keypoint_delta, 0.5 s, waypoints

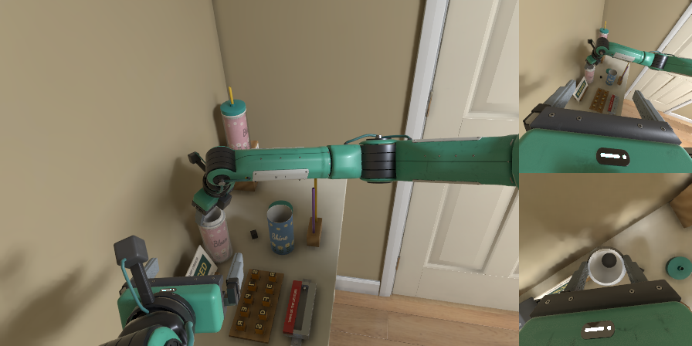R -215 756 760, -33 92 22, 58 1 81, 67. L -134 438 338, 4 44 90, 100 -3 -3, 110. Base. Camera 926, -6 64 77, 99 10 0

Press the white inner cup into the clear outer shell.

R498494502510502507497501491 L495502504500501500500502500 B500500500
